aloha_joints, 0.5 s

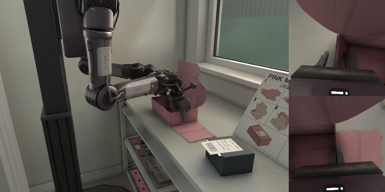R joints -6 0 -25 97 34 -71 -11, 455 -107 30, 32 0 -95, 3 -100 1, 3. L joints -4 21 -36 103 13 -64 31, 468 122 44, 50 2 -87, 3 -100 0, 54. Torso joints 821. Base. Camera -40 -933 477, 31 89 -32, 94 -34 -3
[-0.064, 0.367, -0.629, 1.800, 0.227, -1.124, 0.536, 0.49, -0.113, -0.006, -0.433, 1.697, 0.593, -1.244, -0.199, 0.02, 0.821, 0.000, 0.000, 0.000]

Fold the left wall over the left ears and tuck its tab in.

[-0.066, 0.345, -0.585, 1.770, 0.163, -1.094, 0.522, 0.09, -0.116, -0.009, -0.428, 1.691, 0.587, -1.237, -0.201, 0.00, 0.821, 0.000, 0.000, 0.000]
